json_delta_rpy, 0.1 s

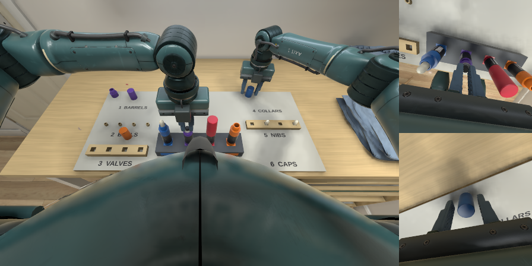R 595 -209 35, 0 0 -100, -17 -99 0, 46. L 345 35 134, 1 -1 -100, 1 -100 1, 11. Base. Head 0 57. Camera 99 0 481, 54 0 -84, 0 -100 0

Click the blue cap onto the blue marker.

{"right": {"position": {"x": -0.1, "y": -0.4, "z": 0.0}, "grip": 0.05}, "left": {"grip": 0.00}}
